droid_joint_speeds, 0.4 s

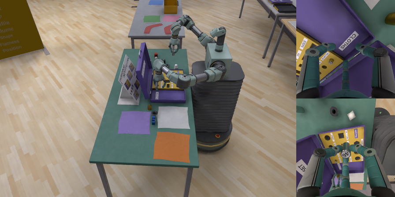R joints 126 38 -97 112 -98 113 76, 408 -162 251, 4 0 -100, -76 65 -3, 20, tips 0 -18 146, 16 10 147, -15 9 146. L joints 100 38 -92 91 -120 114 87, 539 211 112, 1 0 -100, 32 95 0, 58, tips 0 37 147, 32 -19 147, -32 -19 147. Torso joints 254. Base. Camera 485 1786 1354, 7 -75 -66, -100 -7 -4

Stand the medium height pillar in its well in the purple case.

[-0.28, -0.42, -0.04, -0.37, -0.12, -0.22, -0.04, 0.96, 0.000, 0.000, 0.000, 0.000, 0.000, 0.000, 0.000, 0.000, 0.000, 0.04, 0.30, -0.07, -0.09, -0.03, 0.02, -0.11, 0.59, 0.000, 0.000, 0.000, 0.000, 0.000, 0.000, 0.000, 0.000, 0.000, 0.000, 0.000, 0.000, 0.000]
